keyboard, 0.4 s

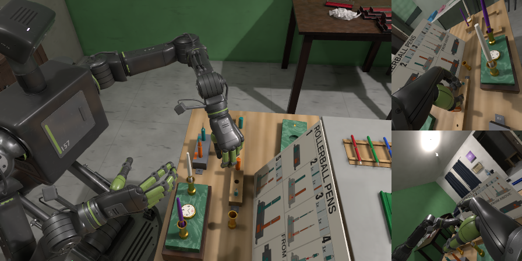R -133 512 422, 41 0 91, 89 -24 -40, 96, tips 15 -12 123, 21 106 124, 4 106 125, -13 107 122, -28 104 102. L 46 667 563, -1 100 1, -44 -1 90, 20, tips 15 -30 124, 24 -64 125, 6 -65 126, -10 -40 66, -22 -39 59. Camera 801, -3 69 72, 100 5 0

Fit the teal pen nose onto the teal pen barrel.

L> d31 f45 s44 e5
